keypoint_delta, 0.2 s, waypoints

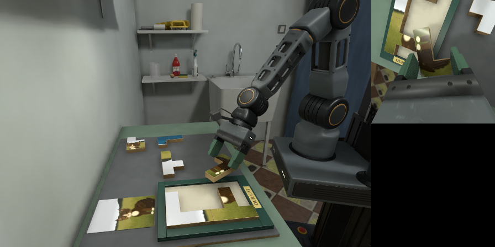R 107 326 504, -48 79 -38, -60 2 80, 70. Camera 417, 0 39 92, 100 1 0

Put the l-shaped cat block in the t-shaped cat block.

R489501499542499496518497444
